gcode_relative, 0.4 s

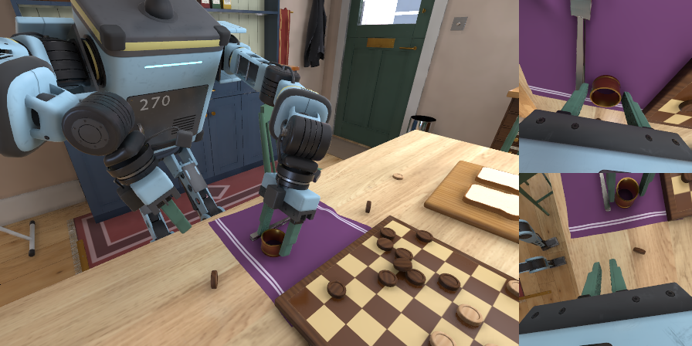R 516 -217 87, 15 33 -93, 99 -13 11, 16. L 620 -79 25, -5 -32 -94, 99 -15 0, 61. Base. Camera 882 -373 388, -63 61 -48, 70 71 -1

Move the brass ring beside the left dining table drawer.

T2 G91 G1 X0.0 Y0.0 Z0.0 A0.0 B0.0 C0.0 S50.9
